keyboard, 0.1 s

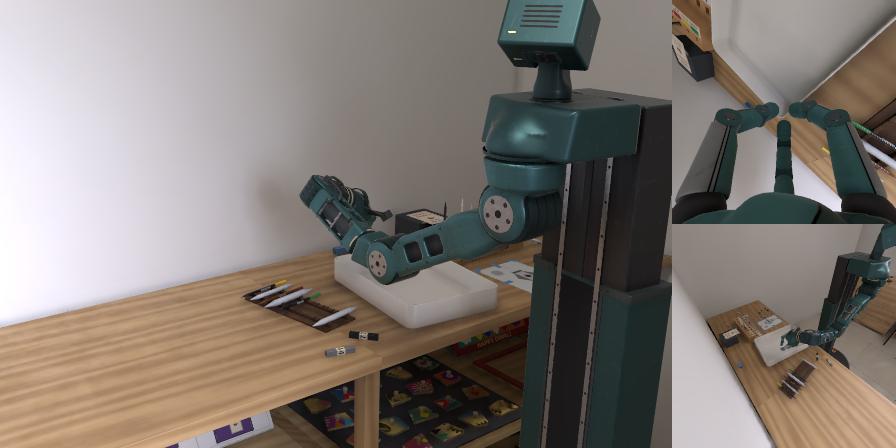R 54 599 1795, 17 82 54, -78 44 -43, 15, tips 0 -16 152, 14 8 152, -14 8 152. Base. Camera 747, 0 30 95, 100 0 0

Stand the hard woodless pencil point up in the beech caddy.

> x1 B 20 0 1.6
